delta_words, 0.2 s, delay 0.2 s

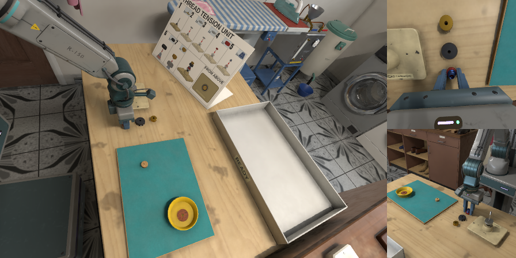R -117 584 395, 0 100 0, 36 0 -93, 24. Camera 598, 19 81 56, 97 -23 0

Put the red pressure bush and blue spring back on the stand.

R left 1 up 53 away 1 close 5
